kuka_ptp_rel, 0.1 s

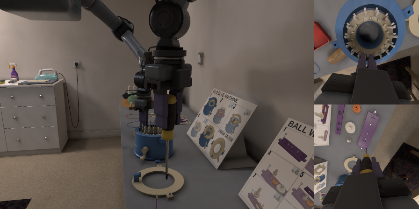R joints 98 66 -126 130 -65 -15 -153, 313 -313 322, 0 0 -100, -84 -54 0, 30. L joints 54 48 -104 102 -53 -31 103, 321 244 133, 0 0 -100, -55 -84 0, 10. Torso joints 743. Base. Camera 207 -793 473, 16 96 -23, 99 -17 1

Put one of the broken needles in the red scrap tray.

R: PTP_REL {A1 0.02, A2 0.05, A3 -0.01, A4 0.01, A5 -0.03, A6 0.01, A7 -0.03}
R: GRIP(0.0)
L: PTP_REL {A1 -0.11, A2 -0.19, A3 0.00, A4 -0.20, A5 0.09, A6 -0.02, A7 -0.03}
